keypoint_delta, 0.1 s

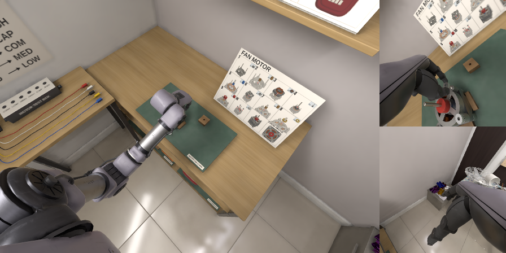R 430 587 -134, 12 94 32, 94 0 -35, 96, tips 15 -12 123, 26 105 124, 5 106 125, -16 106 122, -40 102 103. L -31 711 453, -8 99 11, -65 3 -76, 3, tips 15 -33 125, 21 -59 126, 5 -45 66, -12 -42 58, -27 -39 53. Base. Head 43 63. Camera 833, 0 89 45, 100 0 0

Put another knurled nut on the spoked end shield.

R500500500 L499512501504499503498500497t502493498i499507498m500500500r500500500l500500500 B500500500
